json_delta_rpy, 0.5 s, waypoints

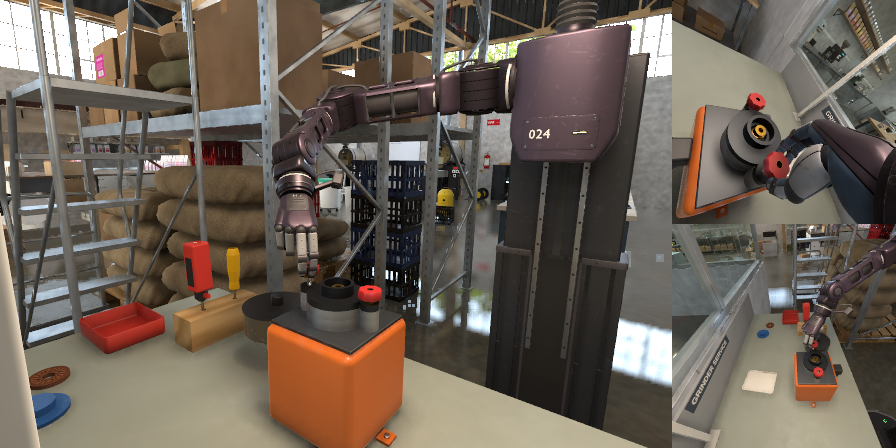R 489 -286 237, 0 0 -100, 70 72 0, 25, tips 13 20 104, 20 59 105, 5 57 105, -9 36 47, -18 35 42. Base. Camera 900 92 409, -78 -60 -18, -61 79 0

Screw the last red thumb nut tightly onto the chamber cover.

{"arm": {"position": {"x": -1.7, "y": -1.1, "z": -0.9}, "grip": 0.12, "thumb": {"thumb_x": 1.1, "thumb_y": 11.4, "thumb_z": -2.0}, "index": {"index_x": -1.3, "index_y": -7.5, "index_z": -1.8}, "middle": {"middle_x": 0.0, "middle_y": -3.3, "middle_z": -1.0}, "ring": {"ring_x": -0.2, "ring_y": 0.2, "ring_z": -0.2}, "little": {"little_x": 0.4, "little_y": 0.0, "little_z": -0.1}}, "base": {"forward": 0.0, "left": 0.1, "turn_left": 0.0}}
